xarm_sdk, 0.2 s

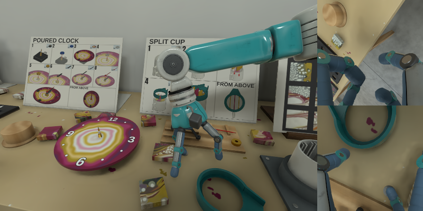R 331 -286 884, -42 -11 -90, 87 23 -43, 81, tips 0 -47 124, 95 0 110, 0 47 123, -92 0 112. L 481 203 1005, 50 -9 -86, -74 -57 -36, 32, tips 0 26 122, 19 0 91, 0 -20 123, -19 0 91. Base. Head -34 27. Camera 152 -51 1152, 74 -49 -45, -55 -83 0
right.set_servo_cartesian([330.6, -285.6, 883.7, -154.6, -0.2, 104.8])
right.set_gripper_position(544)
right.move_thumb(0.0, -47.0, 123.5)
right.move_index(94.8, 0.0, 109.9)
right.move_middle(0.0, 47.0, 123.5)
right.move_ring(-92.4, 0.0, 111.8)
left.set_servo_cartesian([480.7, 202.9, 1005.5, -157.2, -20.5, -60.5])
left.set_gripper_position(218)
left.move_thumb(0.0, 25.9, 122.2)
left.move_index(19.4, 0.0, 91.0)
left.move_middle(0.0, -19.9, 122.9)
left.move_ring(-19.4, 0.0, 91.0)
base.move(0.0, 0.0, 0.0)
head.move(-33.5, 27.0)

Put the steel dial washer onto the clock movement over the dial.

right.set_servo_cartesian([320.7, -276.3, 882.5, -154.2, -0.3, 104.8])
right.set_gripper_position(556)
right.move_thumb(0.0, -46.9, 123.5)
right.move_index(96.9, 0.0, 107.8)
right.move_middle(0.0, 48.5, 123.4)
right.move_ring(-95.6, 0.0, 108.2)
left.set_servo_cartesian([480.7, 202.9, 1005.4, -157.2, -20.5, -60.5])
left.set_gripper_position(215)
left.move_thumb(0.0, 24.9, 121.5)
left.move_index(19.9, 0.0, 91.4)
left.move_middle(0.0, -19.8, 122.4)
left.move_ring(-19.9, 0.0, 91.4)
head.move(-33.4, 27.0)
